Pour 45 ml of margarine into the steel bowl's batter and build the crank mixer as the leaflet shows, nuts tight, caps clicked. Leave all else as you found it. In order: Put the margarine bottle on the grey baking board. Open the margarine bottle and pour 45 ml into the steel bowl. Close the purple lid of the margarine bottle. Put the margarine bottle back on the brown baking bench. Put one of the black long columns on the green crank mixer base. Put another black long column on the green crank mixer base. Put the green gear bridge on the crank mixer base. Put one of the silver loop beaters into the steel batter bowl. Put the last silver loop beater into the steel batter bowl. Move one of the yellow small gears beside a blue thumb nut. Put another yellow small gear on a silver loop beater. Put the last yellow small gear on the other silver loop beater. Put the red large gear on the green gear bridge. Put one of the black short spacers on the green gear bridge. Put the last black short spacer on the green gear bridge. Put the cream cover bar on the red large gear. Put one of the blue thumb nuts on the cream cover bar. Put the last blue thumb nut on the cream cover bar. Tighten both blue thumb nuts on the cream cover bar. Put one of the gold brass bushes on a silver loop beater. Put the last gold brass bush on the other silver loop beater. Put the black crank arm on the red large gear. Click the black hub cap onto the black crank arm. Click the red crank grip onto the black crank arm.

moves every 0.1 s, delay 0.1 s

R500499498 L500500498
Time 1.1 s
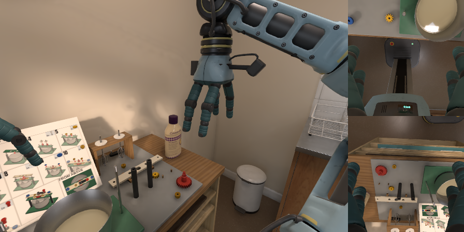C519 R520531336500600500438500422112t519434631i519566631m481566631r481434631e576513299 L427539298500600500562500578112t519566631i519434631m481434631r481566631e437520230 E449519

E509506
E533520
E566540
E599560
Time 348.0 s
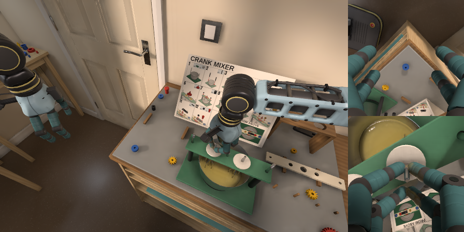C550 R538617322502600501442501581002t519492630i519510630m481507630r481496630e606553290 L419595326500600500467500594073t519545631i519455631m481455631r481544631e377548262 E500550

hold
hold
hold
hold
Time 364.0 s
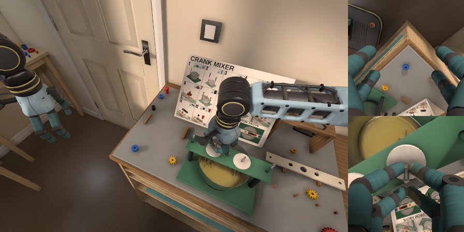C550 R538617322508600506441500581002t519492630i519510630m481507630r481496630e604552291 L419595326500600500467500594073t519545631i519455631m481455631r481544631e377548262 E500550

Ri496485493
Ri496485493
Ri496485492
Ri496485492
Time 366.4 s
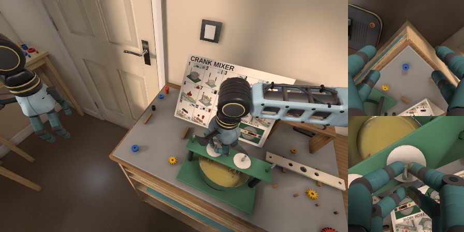C550 R538617322508599507441499581002t520491630i519509630m481507630r481496630e605553291 L419595326500600500467500594073t519545631i519455631m481455631r481544631e377548262 E500550

R501500499i496486494
Ri496487494
Ri496487494
Ri496487494
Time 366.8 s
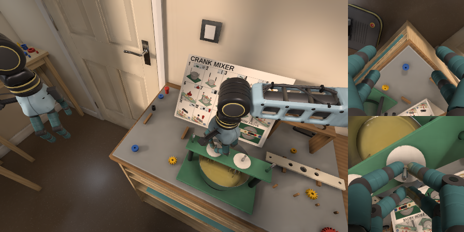C550 R538617322508600506441499581002t520491630i519509630m481507630r481496630e605553291 L419595326500600500467500594073t519545631i519455631m481455631r481544631e378548262 E500550

Ri496487494
Ri496487494
Ri496487494
Ri496487494
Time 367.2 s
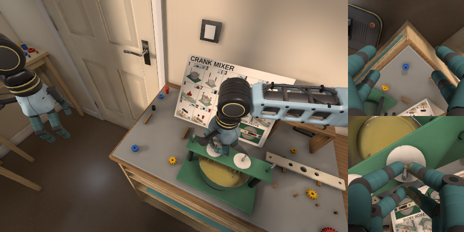C550 R538617322508599506441499581002t520491630i519509630m481507630r481496630e605553291 L419595326500600500467500594073t519545631i519455631m481455631r481544631e377548262 E500550

Ri496487494
Ri496487494
Ri496487494
Ri497487494
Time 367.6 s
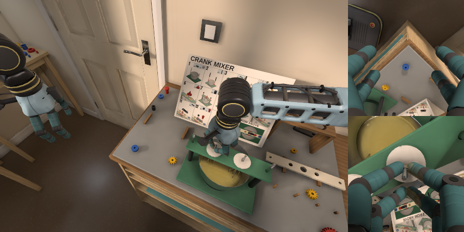C550 R538617322508599506441499581002t520491630i519509630m481507630r481496630e605553291 L419595326500600500467500594073t519545631i519455631m481455631r481544631e377548262 E500550

Ri497487494
Ri497487494
Ri497487494
Ri497487494
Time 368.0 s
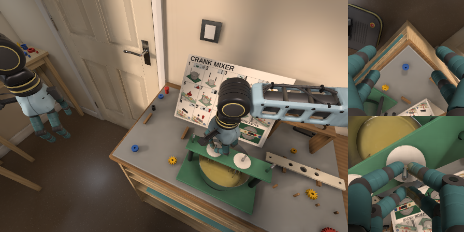C550 R538617322508599506441499581002t520491630i519509630m481507630r481496630e605553291 L419595326500600500467500594073t519545631i519455631m481455631r481544631e377548262 E500550

Rt499509496i497487494
Ri497487494
Ri497487494
Ri497487494
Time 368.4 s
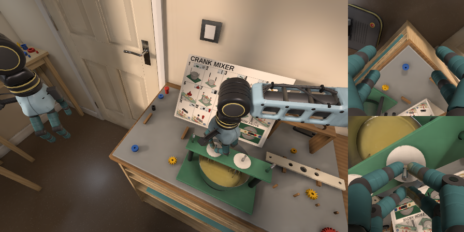C550 R538617322508599506441499581002t519491630i519509630m481507630r481496630e605553291 L419595326500600500467500594073t519545631i519455631m481455631r481544631e377548262 E500550

Ri497487494
Ri497487494
Ri497487494
Ri497487494
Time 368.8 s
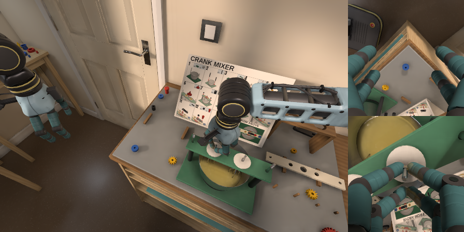C550 R538617322508599506441499581002t519491630i519509630m481507630r481496630e605553291 L419595326500600500467500594073t519545631i519455631m481455631r481544631e377548262 E500550

Ri497487494
Ri497487494
Ri497487494
Ri497487494
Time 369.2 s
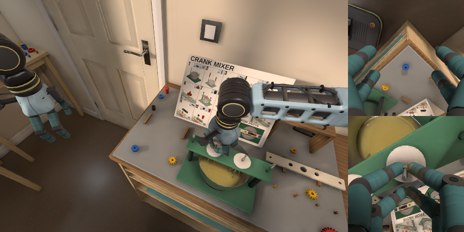C550 R538617322508599506441499581002t519491630i519509630m481507630r481496630e605553291 L419595326500600500467500594073t519545631i519455631m481455631r481544631e377548262 E500550

Ri497487494
Ri497487494
Ri497487494
Ri497487494
